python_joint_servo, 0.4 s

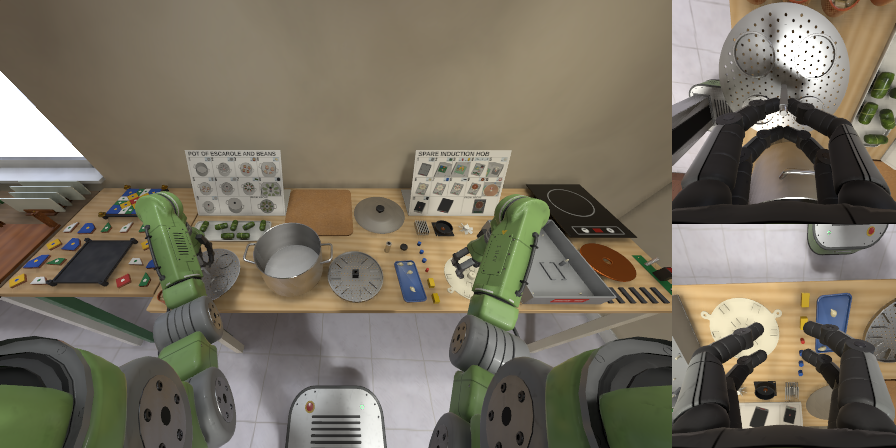R joints 30 -13 83 42 121 146 1, 455 -411 184, 0 0 -100, 0 100 0, 43, tips 18 -30 146, 18 30 146, -18 30 146, -18 -30 146. L joints 30 9 51 52 123 144 -81, 505 441 147, 0 0 -100, 100 10 0, 2, tips 18 8 146, 18 -10 146, -18 -5 145, -18 5 145. Torso joints 818. Base. Head 0 49. Camera 112 1 801, 65 0 -76, 0 -100 0
right.servo_j([0.524, -0.227, 1.444, 0.737, 2.120, 2.550, 0.025])
right.gripper.move(0.043)
right.move_thumb(0.018, -0.030, 0.146)
right.move_index(0.018, 0.030, 0.146)
right.move_middle(-0.018, 0.030, 0.146)
right.move_ring(-0.018, -0.030, 0.146)
left.servo_j([0.523, 0.156, 0.883, 0.900, 2.151, 2.510, -1.415])
left.gripper.move(0.002)
left.move_thumb(0.018, 0.008, 0.146)
left.move_index(0.018, -0.010, 0.146)
left.move_middle(-0.018, -0.005, 0.145)
left.move_ring(-0.018, 0.005, 0.145)
torso.move(0.818)
base.move(0.000, 0.000, 0.000)
head.move(0.001, 0.861)

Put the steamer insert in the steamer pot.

right.servo_j([0.525, -0.226, 1.442, 0.733, 2.129, 2.539, 0.032])
right.gripper.move(0.044)
left.servo_j([0.521, 0.158, 0.878, 0.905, 2.147, 2.514, -1.416])
left.gripper.move(0.000)
left.move_thumb(0.018, -0.022, 0.126)
left.move_index(0.018, 0.033, 0.115)
left.move_middle(-0.018, 0.032, 0.116)
left.move_ring(-0.018, -0.032, 0.116)
torso.move(0.823)
head.move(-0.002, 0.861)
